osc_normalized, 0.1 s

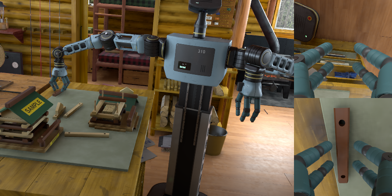R 143 -785 39, 0 0 -100, -17 98 0, 32, tips 18 -24 131, 19 24 131, -19 24 131, -19 -24 131. L 505 287 236, 0 0 -100, 93 37 0, 32, tips 19 24 131, 19 -24 131, -19 -24 131, -19 24 131. Base. Camera 1575 269 629, -89 -31 -34, -35 93 8

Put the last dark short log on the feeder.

[-0.001, 0.001, -0.012, 0.000, 0.000, 0.000, 0.43, 0.000, 0.000, 0.000, 0.000, 0.000, 0.000, 0.000, 0.000, 0.000, 0.000, 0.000, 0.000, 0.000, 0.000, 0.000, 0.000, 0.000, 0.000, 0.43, 0.000, 0.000, 0.000, 0.000, 0.000, 0.000, 0.000, 0.000, 0.000, 0.000, 0.000, 0.000, 0.000, 0.000, 0.000]
